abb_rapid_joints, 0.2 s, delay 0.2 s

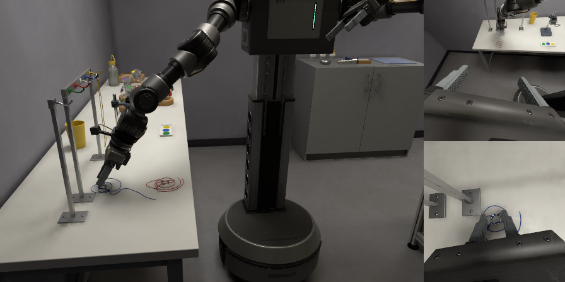R joints 73 18 128 48 22 11 93, 532 -718 832, 7 -53 -85, -99 -13 0, 32. L joints 91 39 -61 136 -63 -2 -85, 428 45 1256, 22 -75 -62, -95 -2 -32, 110. Torso joints 841. Camera 1495 -474 1346, -92 10 -38, 11 99 0
T_ROB_R: MoveAbsJ [72.5,18.2,128.3,48.1,22.0,10.5,92.6], vmax, fine, tool0;
T_ROB_R: g_MoveTo 32.4;
T_ROB_L: MoveAbsJ [90.9,38.9,-61.2,136.4,-63.1,-1.7,-84.5], vmax, fine, tool0;
T_ROB_L: g_MoveTo 110.0;
Set_torso [840.9];

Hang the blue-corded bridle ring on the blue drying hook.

T_ROB_R: MoveAbsJ [72.1,18.3,128.4,47.7,22.0,10.3,92.5], vmax, fine, tool0;
